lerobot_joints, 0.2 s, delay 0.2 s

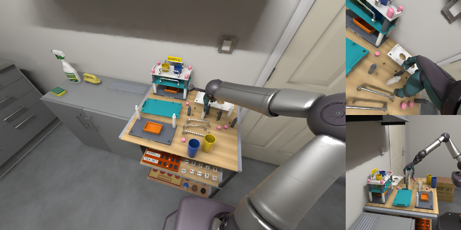R joints 22 38 57 96 105 -42 -110, 612 153 972, 4 0 -100, 100 0 4, 72, tips 15 4 125, 24 90 125, 6 91 126, -10 40 66, -21 39 60. Torso joints 633. Base. Camera 18 176 1517, 64 19 -75, 28 -96 0
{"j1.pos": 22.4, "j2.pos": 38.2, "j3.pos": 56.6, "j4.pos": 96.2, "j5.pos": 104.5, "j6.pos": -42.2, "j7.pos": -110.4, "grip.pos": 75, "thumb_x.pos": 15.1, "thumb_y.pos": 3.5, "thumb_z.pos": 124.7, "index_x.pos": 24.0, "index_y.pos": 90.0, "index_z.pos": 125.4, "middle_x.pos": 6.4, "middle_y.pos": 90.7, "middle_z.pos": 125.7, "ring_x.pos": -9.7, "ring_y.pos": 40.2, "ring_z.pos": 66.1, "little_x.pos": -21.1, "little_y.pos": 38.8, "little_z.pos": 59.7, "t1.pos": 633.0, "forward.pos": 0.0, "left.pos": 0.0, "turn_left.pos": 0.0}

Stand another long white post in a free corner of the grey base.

{"j1.pos": 19.7, "j2.pos": 40.8, "j3.pos": 52.9, "j4.pos": 97.5, "j5.pos": 99.0, "j6.pos": -40.5, "j7.pos": -105.1, "grip.pos": 35, "thumb_x.pos": 15.1, "thumb_y.pos": 21.3, "thumb_z.pos": 124.7, "index_x.pos": 24.1, "index_y.pos": 67.8, "index_z.pos": 125.5, "middle_x.pos": 6.4, "middle_y.pos": 67.5, "middle_z.pos": 125.8, "ring_x.pos": -9.7, "ring_y.pos": 40.2, "ring_z.pos": 65.8, "little_x.pos": -20.9, "little_y.pos": 38.7, "little_z.pos": 59.7, "t1.pos": 633.1, "forward.pos": -0.1, "left.pos": 0.1, "turn_left.pos": 0.0}
